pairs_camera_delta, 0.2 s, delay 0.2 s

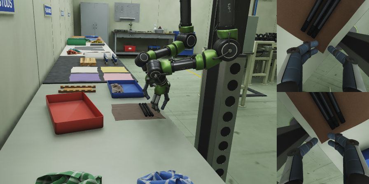R 82 31 1474, -3 98 19, -95 -9 29, 26, tips 0 -22 145, 12 21 146, -12 21 147. L 115 86 1294, -7 93 37, 74 -19 64, 25, tips 0 22 146, 12 -21 146, -12 -21 146. Base. Camera 1316, 4 -96 -29

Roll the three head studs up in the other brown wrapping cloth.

R: position x=+13 y=+16 z=+7 rotation rx=+3.2 ry=-14.4 rz=+0.8 grip=+1 thumb thumb_x=+0 thumb_y=+0 thumb_z=+0 middle middle_x=+0 middle_y=+0 middle_z=+0 | L: position x=+11 y=+15 z=+8 rotation rx=-4.7 ry=+11.7 rz=+7.1 grip=+1 thumb thumb_x=+0 thumb_y=+0 thumb_z=+0 index index_x=+0 index_y=+0 index_z=+0 middle middle_x=+0 middle_y=+0 middle_z=+0 | base forward=+0 left=+0 turn_left=+0.0
